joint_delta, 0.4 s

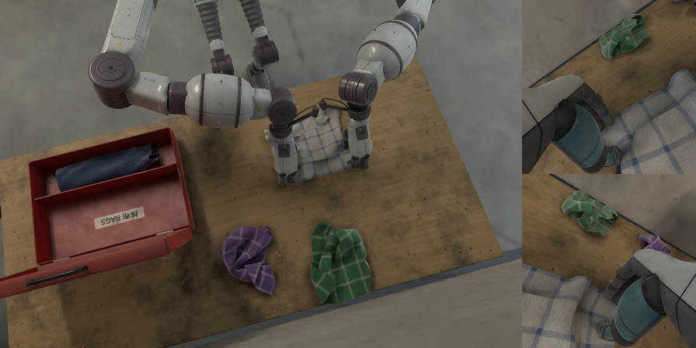R joints 131 30 -102 102 57 -82 95, 812 -33 827, -3 1 -100, 95 -31 -3, 37, tips 22 30 153, 30 87 155, 6 87 154. L joints 107 47 -71 104 51 -77 55, 828 178 825, -3 0 -100, -100 1 3, 36, tips 21 -30 153, 30 -87 154, 6 -86 155. Torso joints 287. Base. Camera 1165 -187 2020, -29 6 -96, 30 95 -4

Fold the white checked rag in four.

R497499498497498500498499t500499500i500500500m500500500 L496500499501494504502500t500500500i500500500m500500500 B500500500
